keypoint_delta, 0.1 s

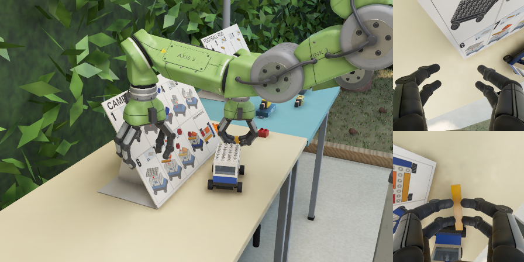R 129 580 1217, -1 100 0, 100 1 -5, 11, tips 18 -15 130, 18 12 129, -18 13 130, -18 -13 130. L -118 469 917, -1 100 1, 84 0 55, 71, tips 18 43 146, 18 -43 145, -18 -43 145, -18 43 145. Base. Camera 629, 0 40 92, 100 0 0

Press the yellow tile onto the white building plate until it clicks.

R498454485507499502498499500t500501499i500498499m500496499r500505498 L500500500t500500500i500500500m500500501r500500500 B500500500
